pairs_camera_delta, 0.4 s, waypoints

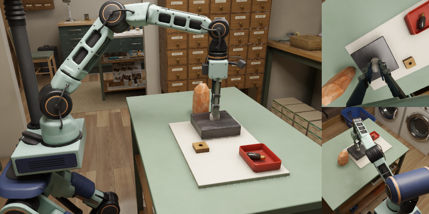R 197 3 1029, 3 92 38, -7 38 -92, 22. Base. Camera 499, -3 -92 -38

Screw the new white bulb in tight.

position x=+0 y=-1 z=-1 rotation rx=+0.0 ry=+0.3 rz=+0.1 grip=+14 | base forward=+0 left=+0 turn_left=+0.0
